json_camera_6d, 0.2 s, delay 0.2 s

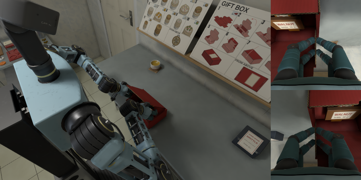R 98 127 902, 58 19 79, -59 -58 56, 0, tips 19 -8 130, 19 6 130, -19 7 130, -19 -8 130. L -24 9 1015, 59 16 79, -58 -59 56, 0, tips 18 7 130, 19 -8 131, -19 -7 131, -19 7 131. Base. Camera 1703, -6 -66 -75
{"right": {"position": [0.098, 0.127, 0.902], "rotation": [-0.567, 0.791, 0.228, -0.586, -0.582, 0.564], "gripper": 0.000, "thumb": [0.019, -0.008, 0.130], "index": [0.019, 0.006, 0.130], "middle": [-0.019, 0.007, 0.130], "ring": [-0.019, -0.008, 0.130]}, "left": {"position": [-0.024, 0.009, 1.015], "rotation": [-0.553, 0.793, 0.255, -0.585, -0.588, 0.559], "gripper": 0.000, "thumb": [0.018, 0.007, 0.130], "index": [0.019, -0.008, 0.131], "middle": [-0.019, -0.007, 0.131], "ring": [-0.019, 0.007, 0.131]}, "base": [0.000, 0.000, 0.000]}

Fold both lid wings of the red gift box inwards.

{"right": {"position": [0.096, 0.130, 0.903], "rotation": [-0.539, 0.808, 0.238, -0.601, -0.566, 0.564], "gripper": 0.000, "thumb": [0.019, -0.006, 0.129], "index": [0.019, 0.003, 0.129], "middle": [-0.019, 0.004, 0.129], "ring": [-0.019, -0.005, 0.130]}, "left": {"position": [-0.024, 0.011, 1.017], "rotation": [-0.559, 0.788, 0.257, -0.581, -0.594, 0.557], "gripper": 0.000, "thumb": [0.018, 0.001, 0.128], "index": [0.019, 0.004, 0.125], "middle": [-0.019, 0.007, 0.125], "ring": [-0.019, -0.008, 0.124]}, "base": [0.000, 0.000, 0.000]}
